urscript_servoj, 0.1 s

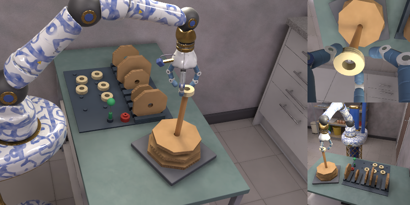R joints 8 37 5 69 -9 71 -61, 624 -71 326, 6 -10 -99, 51 86 -6, 53, tips 0 -38 146, 24 14 144, -32 19 147. Torso joints 580. Base. Camera 43 -947 1091, 37 68 -63, 91 -39 11
servoj([0.1334, 0.6389, 0.0879, 1.2086, -0.1624, 1.2363, -1.0575])
rq_move(161)
set_thumb([0.000, -0.038, 0.146])
set_index([0.024, 0.014, 0.144])
set_middle([-0.032, 0.019, 0.147])
set_torso([0.580])
set_base([0.000, 0.000, 0.0000])

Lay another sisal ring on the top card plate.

servoj([0.1300, 0.6458, 0.0842, 1.2464, -0.1688, 1.1872, -1.0477])
rq_move(188)
set_thumb([0.000, -0.031, 0.145])
set_middle([-0.024, 0.011, 0.144])
